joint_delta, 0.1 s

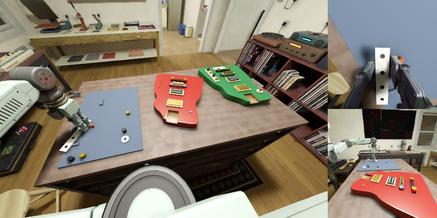R joints -92 104 82 105 74 94 10, 605 287 37, 0 0 -100, -43 -90 0, 37. Torso joints 617. Base. Head -14 48. Camera 232 -19 465, 65 -16 -74, -24 -97 0

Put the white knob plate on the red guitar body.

R500500500500500500500463 E500500
